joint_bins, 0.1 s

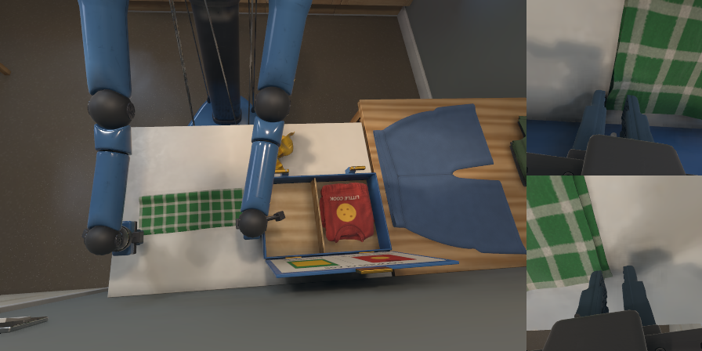R joints 6 47 32 -1 -86 -96, 649 -274 29, -11 0 -99, 99 0 -11, 20. L joints -12 43 40 2 -91 -78, 621 93 30, -14 0 -99, -99 0 14, 20. Torso joints 681. Base. Camera 751 64 947, -31 9 -95, 6 100 7

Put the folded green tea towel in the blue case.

128 123 140 128 129 128 54 128 126 134 127 131 128 54 128 128 128 128
